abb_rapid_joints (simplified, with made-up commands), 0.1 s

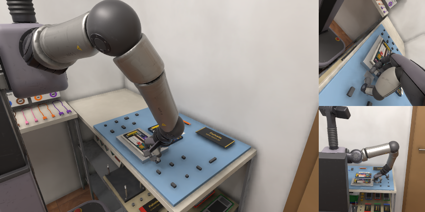R joints 150 70 -27 108 -14 -35 -133, 285 -312 47, 5 1 -100, 7 100 1, 6, tips 15 25 91, 15 50 92, 6 37 57, -8 34 51. Torso joints 795. Base. Camera -28 -756 486, 56 72 -40, 78 -62 -2
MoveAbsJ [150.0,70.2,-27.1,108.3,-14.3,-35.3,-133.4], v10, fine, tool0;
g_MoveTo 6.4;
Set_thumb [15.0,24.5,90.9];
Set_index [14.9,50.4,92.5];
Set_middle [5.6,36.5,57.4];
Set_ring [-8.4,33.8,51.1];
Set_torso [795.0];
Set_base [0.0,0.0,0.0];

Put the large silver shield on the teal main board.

MoveAbsJ [143.6,74.8,-15.9,118.9,-9.1,-12.7,-123.8], v500, fine, tool0;
g_MoveTo 0.0;
Set_thumb [15.5,31.5,87.7];
Set_index [16.4,42.6,88.8];
Set_middle [5.6,36.5,55.2];
Set_ring [-8.4,33.7,50.7];
Set_base [-0.1,0.0,0.0];
